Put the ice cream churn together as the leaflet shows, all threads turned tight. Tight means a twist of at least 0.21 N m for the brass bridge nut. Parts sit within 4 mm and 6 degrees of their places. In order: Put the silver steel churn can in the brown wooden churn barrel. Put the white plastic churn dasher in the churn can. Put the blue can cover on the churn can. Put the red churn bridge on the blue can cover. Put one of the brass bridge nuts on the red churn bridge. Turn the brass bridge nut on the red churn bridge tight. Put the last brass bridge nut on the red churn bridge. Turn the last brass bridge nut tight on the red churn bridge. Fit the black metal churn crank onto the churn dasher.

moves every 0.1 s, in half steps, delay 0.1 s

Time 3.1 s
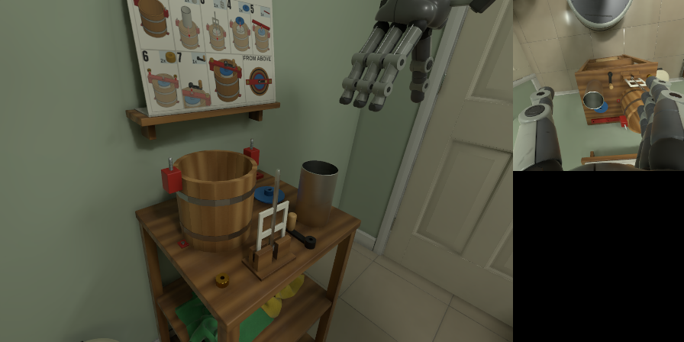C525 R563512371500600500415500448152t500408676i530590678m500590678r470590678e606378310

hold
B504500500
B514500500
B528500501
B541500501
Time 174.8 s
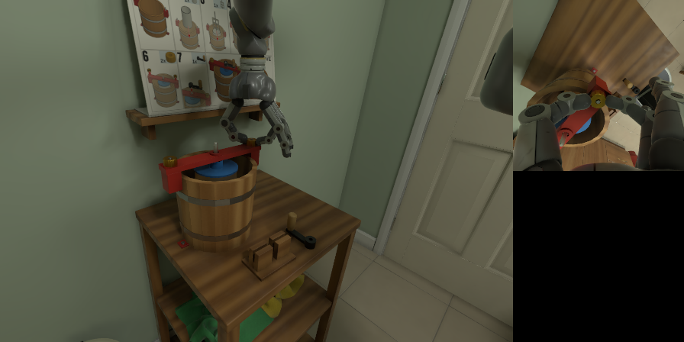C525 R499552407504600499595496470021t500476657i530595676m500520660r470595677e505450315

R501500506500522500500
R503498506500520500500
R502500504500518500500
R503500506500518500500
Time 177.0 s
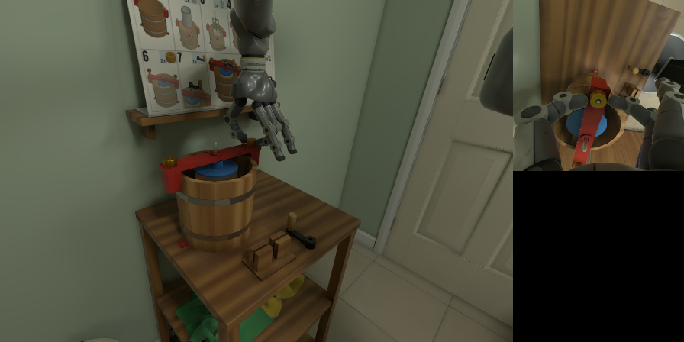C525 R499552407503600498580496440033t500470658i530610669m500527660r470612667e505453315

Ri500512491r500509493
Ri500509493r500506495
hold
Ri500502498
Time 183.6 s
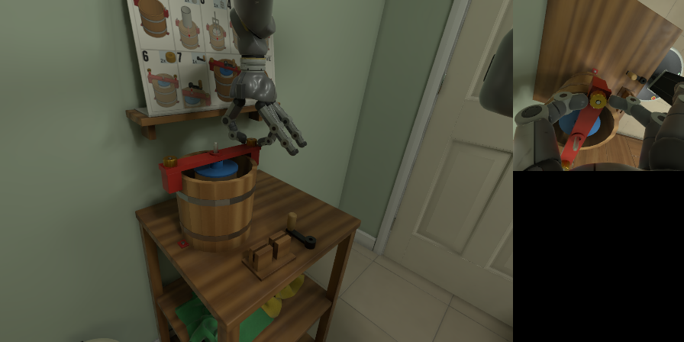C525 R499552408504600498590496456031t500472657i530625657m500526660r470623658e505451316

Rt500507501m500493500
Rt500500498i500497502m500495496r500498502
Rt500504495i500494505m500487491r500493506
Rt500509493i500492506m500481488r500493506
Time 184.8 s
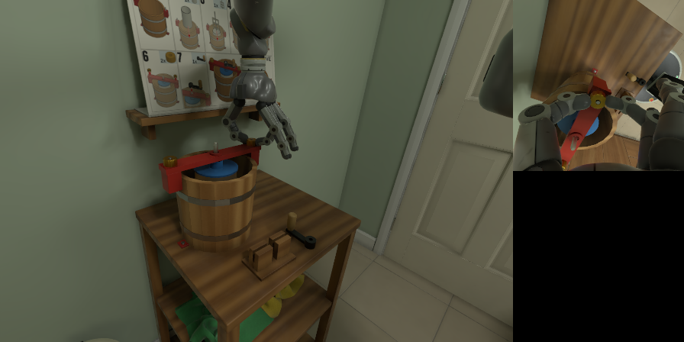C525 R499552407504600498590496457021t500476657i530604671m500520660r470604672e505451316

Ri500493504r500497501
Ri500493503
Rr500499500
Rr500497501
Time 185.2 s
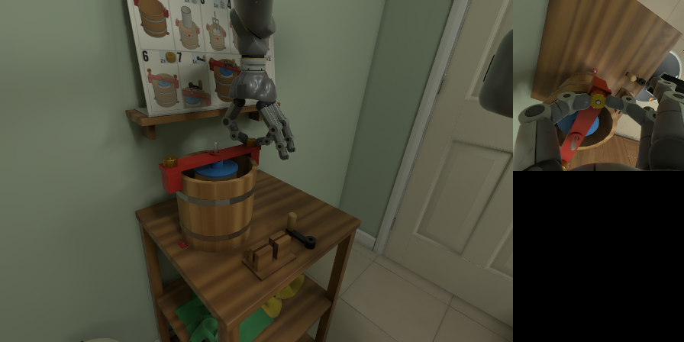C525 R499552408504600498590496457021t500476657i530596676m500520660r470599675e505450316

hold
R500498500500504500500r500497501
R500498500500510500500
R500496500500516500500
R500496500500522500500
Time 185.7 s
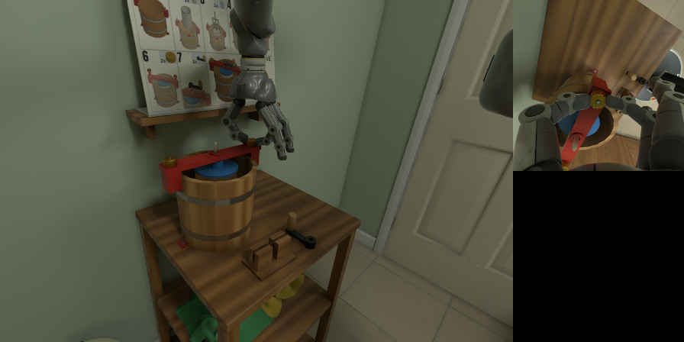C525 R499552407504600498589496454021t500476657i530594676m500520660r470595676e505451316

R500498502500524500500
R500498500500522500500
R500498500500522500500
R500498500500522500500
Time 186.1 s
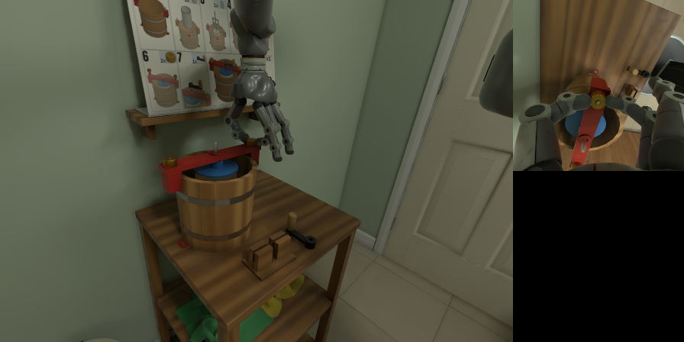C525 R499552408504600498580496440021t500476657i530594676m500520660r470595676e505452316

R500498500500518500500
R500500500500492500500
hold
hold
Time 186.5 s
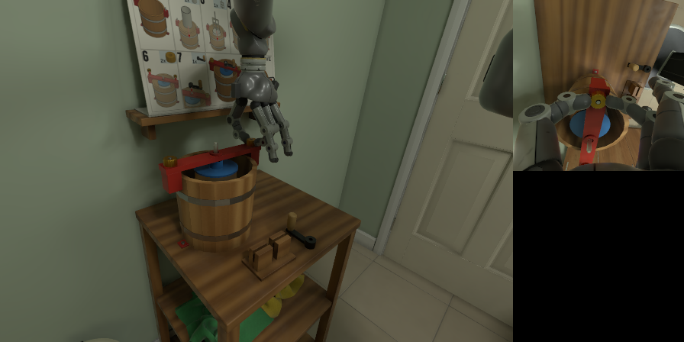C525 R499552408504600497577496436021t500476657i530594676m500521660r470595676e505453316

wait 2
Rt500506497m500490495
Rt500501500m500499500
Rt500498500m500501500
Rt500497500m500502500
Rt500496500m500503500
Rt500495500i500509496m500505499r500509496
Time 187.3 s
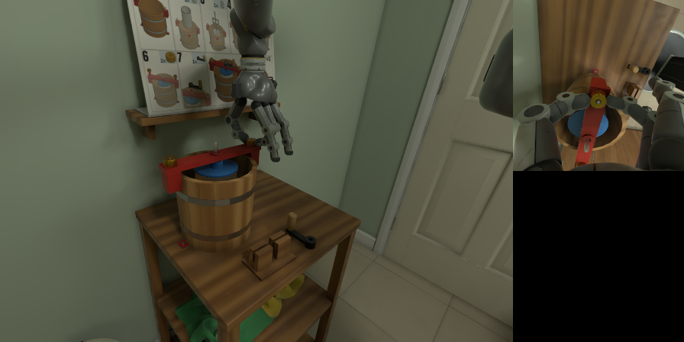C525 R499552407504600497578496437025t500474658i530594676m500523661r470595676e505453316

Rt500497500i500516492r500519490
Ri500517491m500502500r500520488
Ri500516489r500516489
Ri500515489r500512491
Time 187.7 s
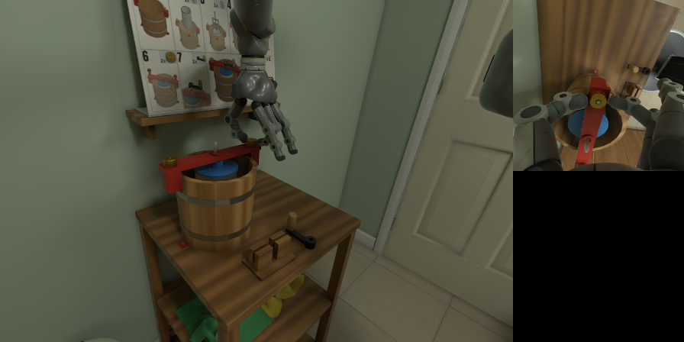C525 R499552407504600497578496437033t500471657i530609669m500527660r470611668e505453316

R502490500t500497501m500503500r500508493
R502474500i500506495
R502460498500496500500t500498500i500502498m500502500r500503498
R503454494500490502500t500499500
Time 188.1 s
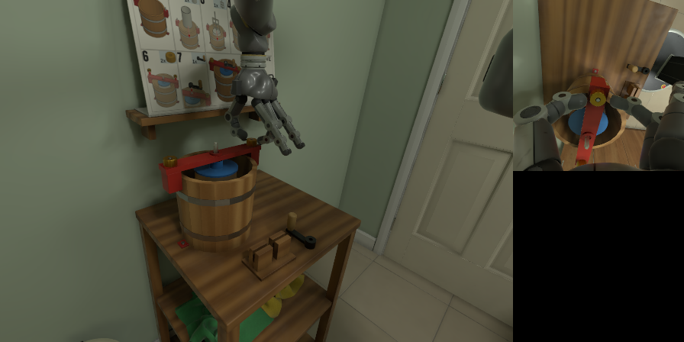C525 R499550408503600498578496437037t500469658i530623658m500529660r470623658e505451315

R507460487498480504500
R512474481499466506500
R518490474499452510500e511456485
R525504467501436514500e513452487
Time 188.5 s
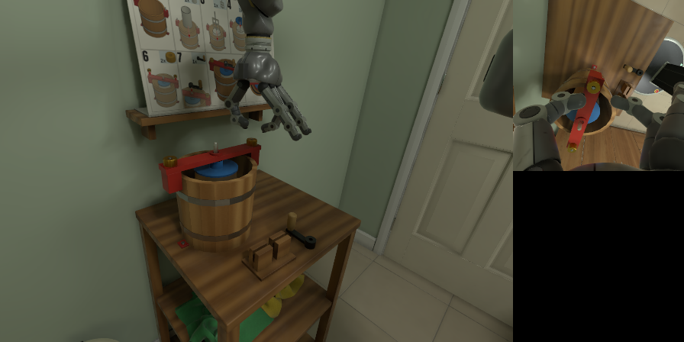C525 R501541405501600498587498450039t500468658i530624657m500530660r470625657e507441313

R533518467502428516500e516444500
R539532470504426516500e528418536
R542542476504428516500e539402571
R541544484504434516500e545412592
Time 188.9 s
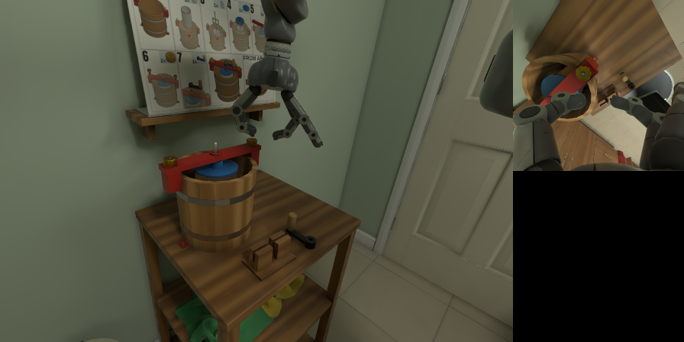C525 R507546398490599497599510501039t500468658i530624657m500530660r470625657e511427315

R539544488505438514500e541444592
R537544490505440514500
R537544490507442513500
R539546492509442513500
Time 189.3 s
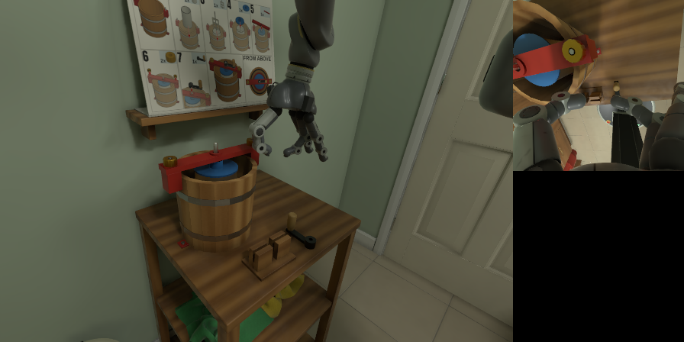C525 R516556395481598493585520549039t500468658i530624657m500530660r470625657e519414334

R539546492511442513500
R541550490513446513500e503528552
R541554490513448511500
R537554488517444508500
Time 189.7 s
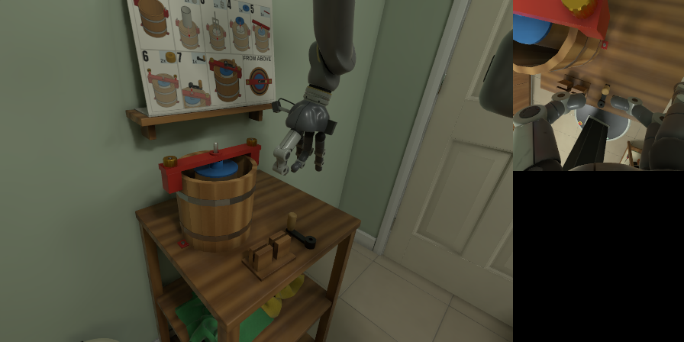C525 R524566393474596491554522581039t500468658i530624657m500530660r470625657e521418347

R531550487523440506500
R523542488526432503500e480540496
R513532489528424501500e474538478
R503526490528422497500
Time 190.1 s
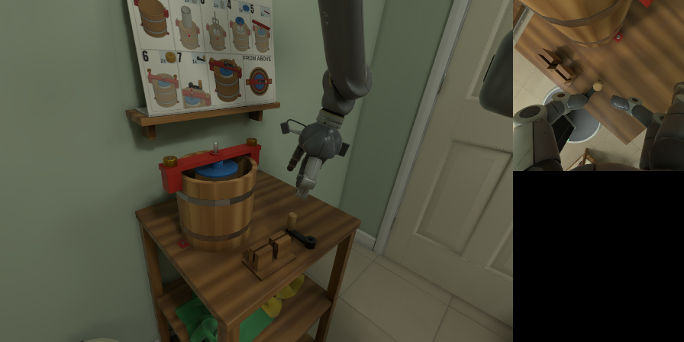C525 R531577390473596494509508599039t500468658i530624657m500530660r470625657e519427352

R499524492528428495500
R495524494522438496500
R491526495518450496500
R492528497512464497500
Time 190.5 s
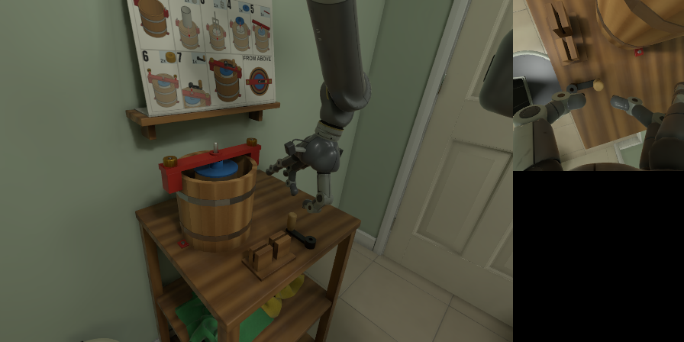C525 R531583389477597499456490589039t500468658i530624657m500530660r470625657e513434345

R494528499508480497500
R496522500504492500500
hold
R500502500500500500500
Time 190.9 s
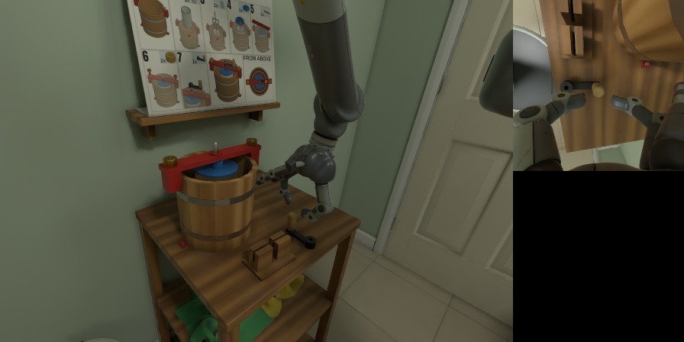C525 R530589388479598502440486578039t500468658i530624657m500530660r470625657e510441341

hold
hold
hold
R498514500
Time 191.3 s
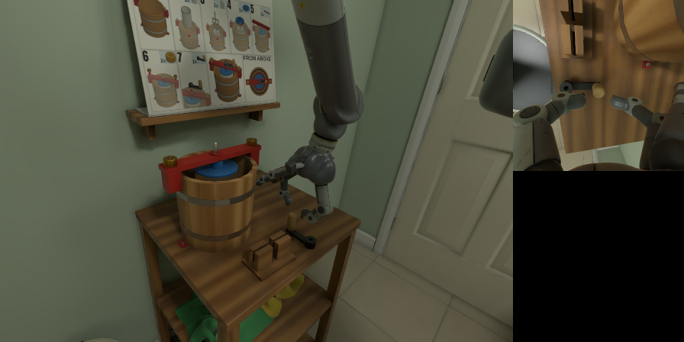C525 R529589388479598502440486578039t500468658i530624657m500530660r470625657e510441341

R494530501
R494540501
R494540501
R494534499
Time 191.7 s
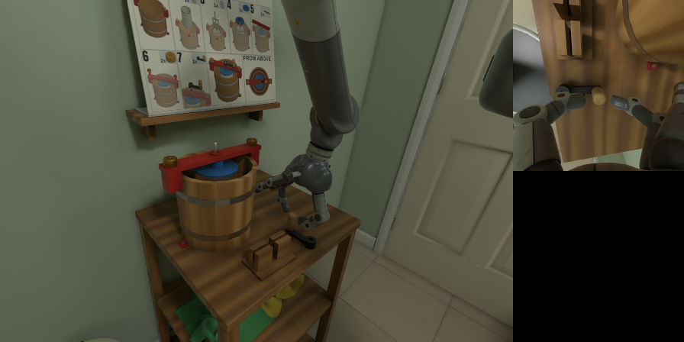C525 R528596388479598501440486578039t500468658i530624657m500530660r470625657e509446342

R496524498
R498512500
hold
hold
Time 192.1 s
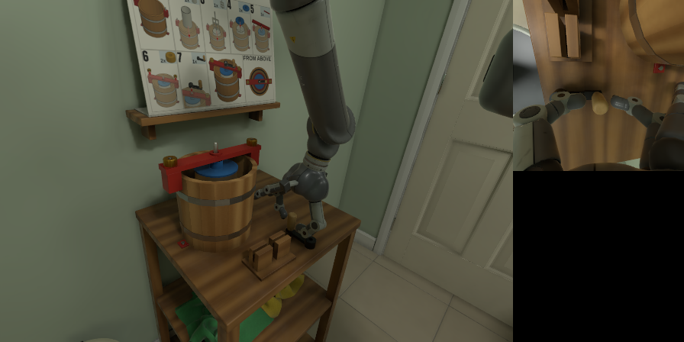C525 R528601388479598501440486578039t500468658i530624657m500530660r470625657e509452342

Rt500505500m500496500
Rt500506500m500495500
Rm500495500
Rt500503500m500495500
Rt500502500m500495500
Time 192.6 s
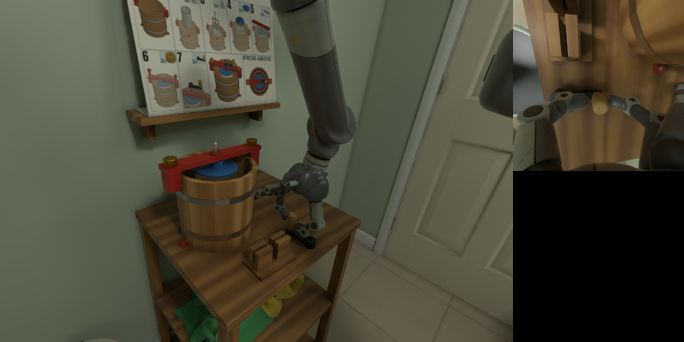C525 R528600388479598502440486578030t500472658i530624657m500525660r470625657e509452342

Rt500503500m500495500
Rt500503500m500495500
Rt500504500m500495500
Rt500504500m500499500
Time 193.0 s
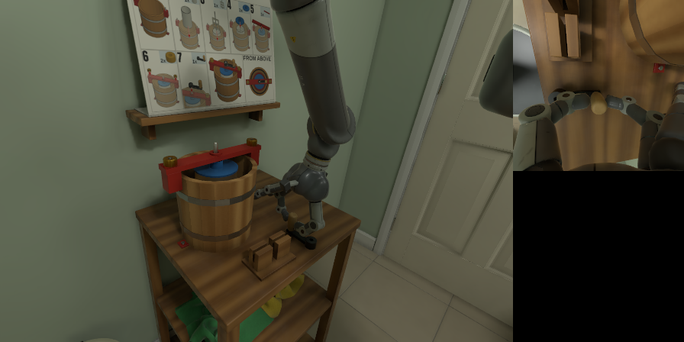C525 R528600388479598502440486578020t500476658i530624657m500519661r470625657e509452342

Rt500501499m500497498r500499501
Rt500503497i500494505m500492495r500494505
Rt500506496i500493506m500486493r500493506
Rt500507496i500492506r500492506
Rt500508496i500492506m500487494r500492506
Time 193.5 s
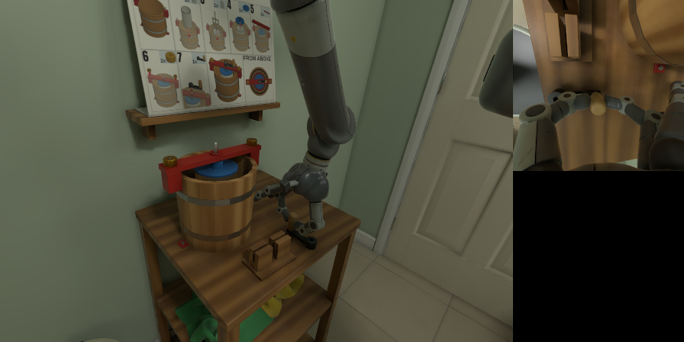C525 R528600388479598502440486578017t500477657i530619662m500517659r470619662e509452342

Ri500492506r500492506
Ri500492505r500492505
Ri500492505r500492505
Ri500492505r500492505
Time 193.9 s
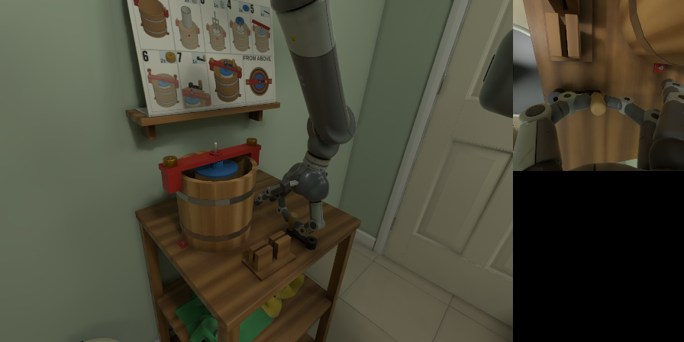C525 R528600388479598501440486578017t500477657i530609669m500517659r470609669e509452342

Ri500492505r500492505
Ri500492504r500492504
R498502502
Ri500495502r500495502
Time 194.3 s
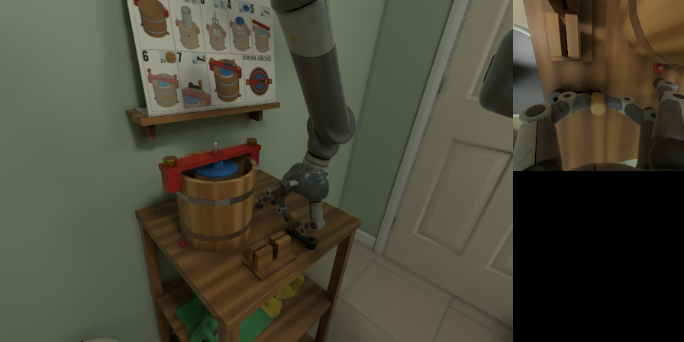C525 R527601388479598501440486578017t500477657i530598675m500517659r470598675e509452342

R500500500
hold
hold
R500490500
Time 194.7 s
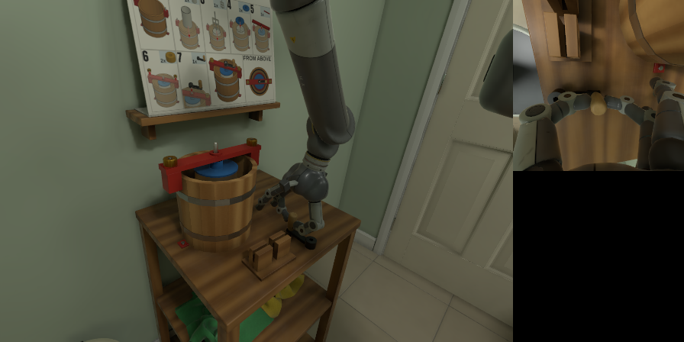C525 R527601388479598501440486578017t500477657i530596676m500518659r470596676e509452342

R500478500
R502468498500504500500
R502460496500510500500
R503456492500522500500
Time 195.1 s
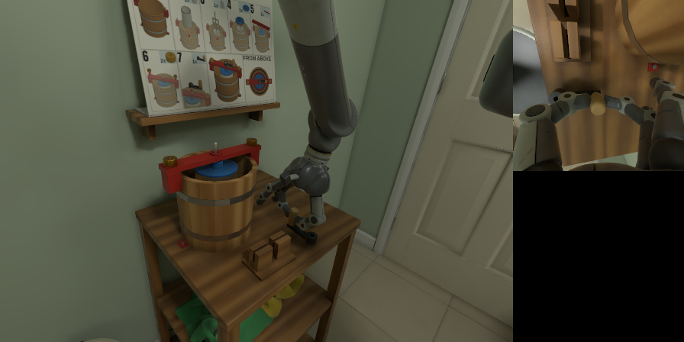C525 R528595388479598502442485580017t500477657i530596676m500517659r470596676e509448342

R503454486500536500500
R504456482500552500500
R506458477500562500500
R503460474500566500500
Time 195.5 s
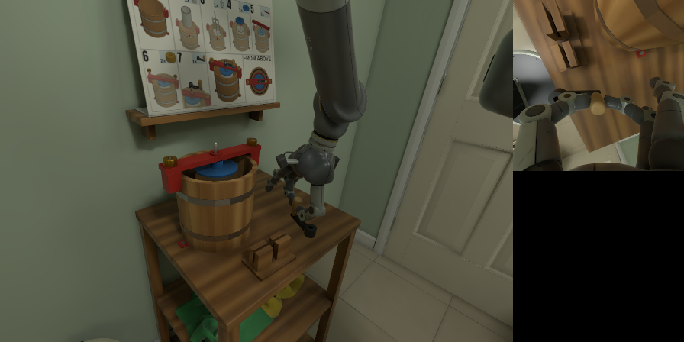C525 R529585385480598509470485594017t500477657i530596676m500517659r470596676e510437336

R501460472500570500500
R499458470500572498500
R497458468498570498500
R493454473500570500500e542420498
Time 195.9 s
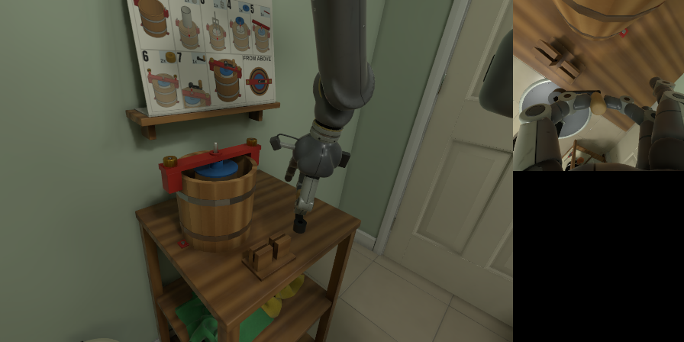C525 R529576379488598518523486596017t500477657i530596676m500517659r470596676e514423328

R488450475500570500500
R482448480500562498500
R477446488500554498500
R466442499498544500500
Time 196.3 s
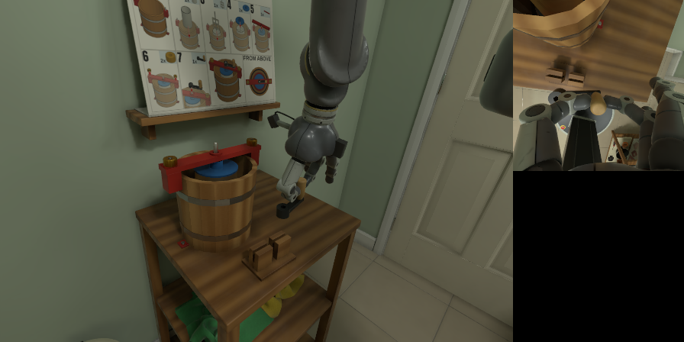C525 R526565374498598522567485573017t500477657i530596676m500517659r470596676e524405329

R453434513498536500500
R439426530500522500500
R430424543500510500500
R423430552498498500500
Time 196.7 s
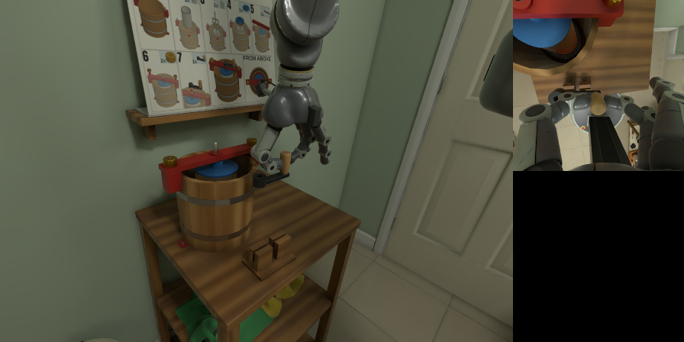C525 R515550377503598522582485555017t500477657i530596676m500517659r470596676e540392339

R423440558498488500500
R429456559498484500500e532504561
R439468556498484500500e529514570
R451470553e528516566
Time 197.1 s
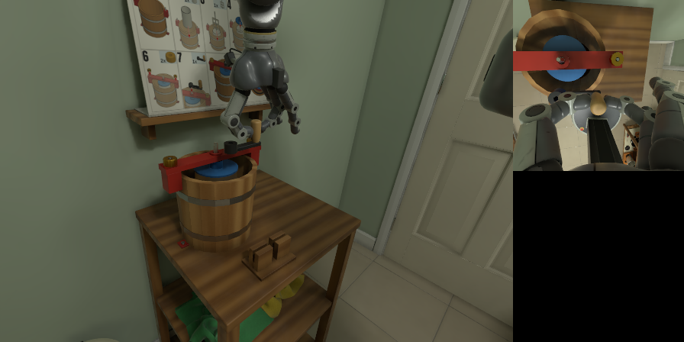C525 R499538389502598521577485562017t500477657i530596676m500517659r470596676e549389352

R462472548500496502500e527516554
R474484539500500502500e518516542
R483500528e503518530
R488514517
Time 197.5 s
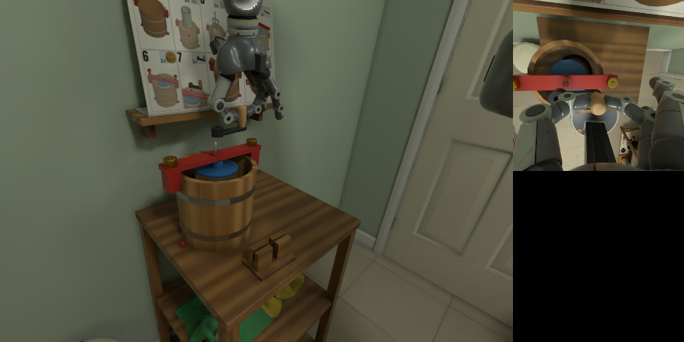C525 R492534399501598521576486564017t500477657i530596676m500517659r470596676e555393364

R495522507
R498514500
hold
R502500500
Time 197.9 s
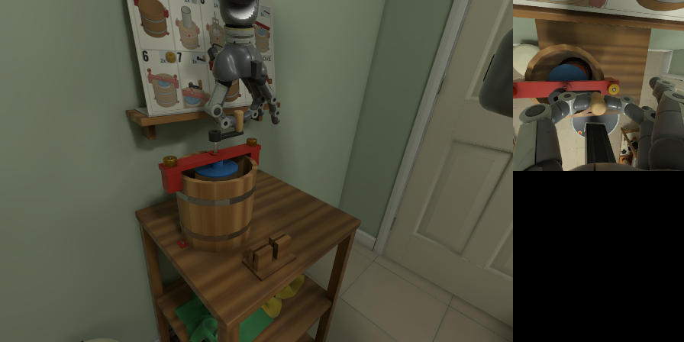C525 R490537401501598521576486564017t500477657i530596676m500517659r470596676e553396367

hold
hold
R500502502
R500508502
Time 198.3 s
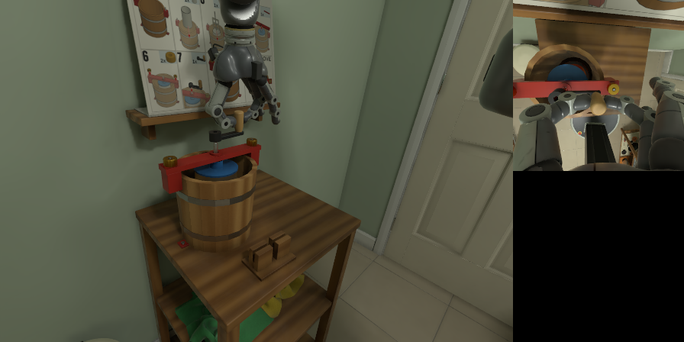C525 R491537401500598521576486564017t500477657i530596676m500517659r470596676e553396367

R500510504
R500510504
R502510502
R502510500
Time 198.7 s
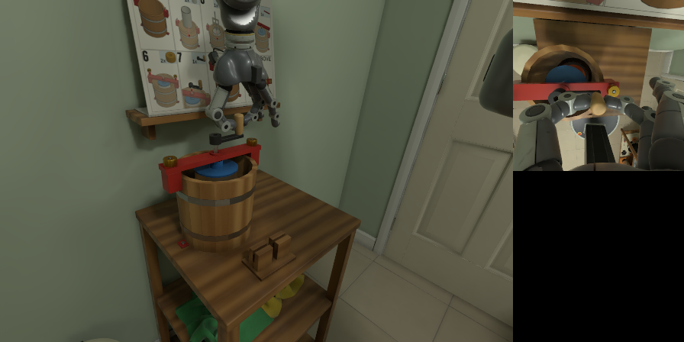C525 R491540402501598521576486564017t500477657i530596676m500517659r470596676e552397368

R500510498
R500510500
R500510500
R500508500
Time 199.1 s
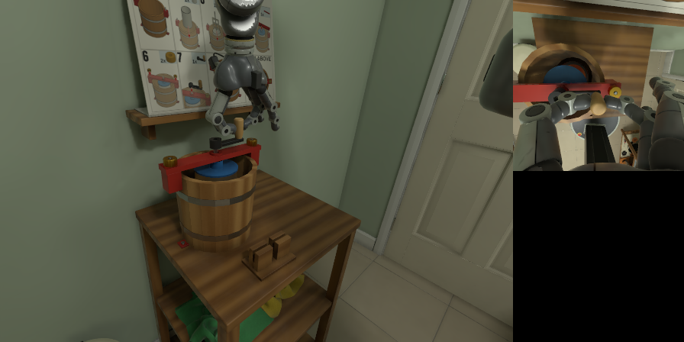C525 R491542401501598521576486564017t500477657i530596676m500517659r470596676e551398368

R502508500
R502510500
R500510500
R500510500
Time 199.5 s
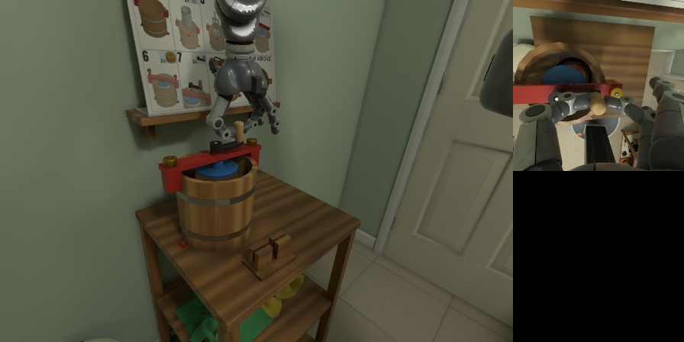C525 R491544401501598521576486564017t500477657i530596676m500517659r470596676e550399369

hold
hold
hold
Rt500506497m500490496r500499500
Rt500502499m500496499
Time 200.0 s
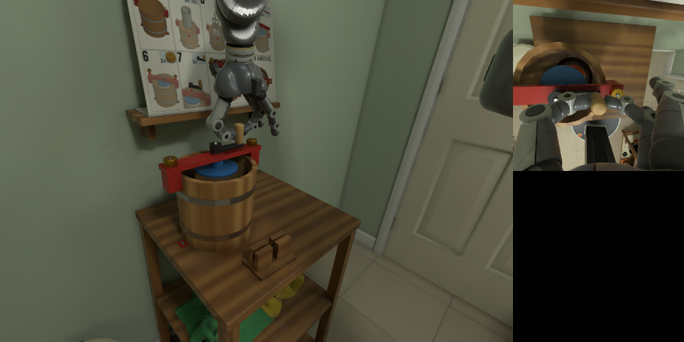C525 R491545401500598521576486564017t500477657i530596676m500517659r470596676e549400369

Rt500499500m500501500r500501500
Rt500498500m500502500r500501500
Rt500497500m500503500
Rt500495500m500503499
